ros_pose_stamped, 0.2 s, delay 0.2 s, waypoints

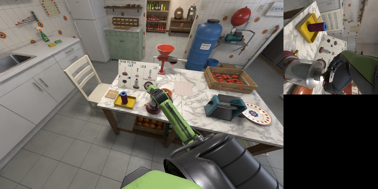R 547 -366 1023, 33 -69 -64, 90 43 1, 39, tips 15 19 124, 24 73 126, 6 73 126, -10 40 66. Base. Camera 120 -36 1566, 61 -30 -74, -44 -90 0
pose: {position: {x: 0.5466, y: -0.3657, z: 1.0232}, orientation: {x: 0.485, y: 0.765, z: -0.224, w: 0.359}}
gripper: {position: 0.0390}
thumb: {thumb_x: 0.0149, thumb_y: 0.0191, thumb_z: 0.1245}
index: {index_x: 0.0239, index_y: 0.0729, index_z: 0.1260}
middle: {middle_x: 0.0060, middle_y: 0.0732, middle_z: 0.1259}
ring: {ring_x: -0.0099, ring_y: 0.0404, ring_z: 0.0660}
base: {forward: 0.0000, left: 0.0000, turn_left: 0.000}

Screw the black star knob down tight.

pose: {position: {x: 0.5489, y: -0.3670, z: 1.0235}, orientation: {x: 0.737, y: 0.645, z: -0.148, w: 0.137}}
gripper: {position: 0.0209}
thumb: {thumb_x: 0.0162, thumb_y: 0.0387, thumb_z: 0.1204}
index: {index_x: 0.0230, index_y: 0.0616, index_z: 0.1236}
middle: {middle_x: 0.0060, middle_y: 0.0637, middle_z: 0.1230}
ring: {ring_x: -0.0099, ring_y: 0.0405, ring_z: 0.0614}
